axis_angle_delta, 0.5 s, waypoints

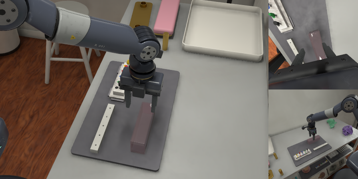R 526 310 96, -1 0 -100, 100 4 -1, 64. Camera 691 -339 833, -19 68 -71, 96 27 0

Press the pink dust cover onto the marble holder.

position: 1.5 -2.8 -1.1; rotation: 0.51 -0.61 0.60 0.5
